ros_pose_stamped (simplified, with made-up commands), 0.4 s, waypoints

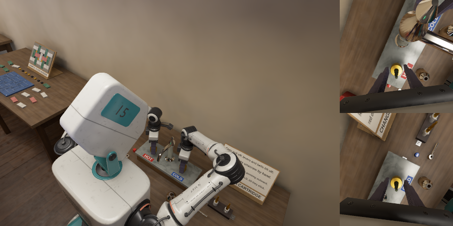R 451 -94 950, 0 0 -100, -93 -36 0, 53. L 437 108 949, 0 0 -100, -78 -62 0, 53. Base. Camera -149 -398 1886, 62 44 -65, 63 -77 7
right_pose: {position: {x: 0.4508, y: -0.0942, z: 0.9496}, orientation: {x: 0.825, y: -0.565, z: -0.003, w: 0.001}}
right_gripper: {position: 0.0533}
left_pose: {position: {x: 0.4368, y: 0.1079, z: 0.9491}, orientation: {x: 0.900, y: -0.436, z: 0.000, w: 0.001}}
left_gripper: {position: 0.0533}
base: {forward: 0.0000, left: 0.0000, turn_left: 0.000}

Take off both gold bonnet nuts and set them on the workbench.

right_pose: {position: {x: 0.4512, y: -0.0944, z: 0.9494}, orientation: {x: 0.826, y: -0.563, z: -0.002, w: 0.000}}
right_gripper: {position: 0.0002}
left_pose: {position: {x: 0.4373, y: 0.1070, z: 0.9499}, orientation: {x: 0.901, y: -0.434, z: 0.000, w: 0.001}}
left_gripper: {position: 0.0133}
base: {forward: -0.0004, left: 0.0000, turn_left: 0.000}
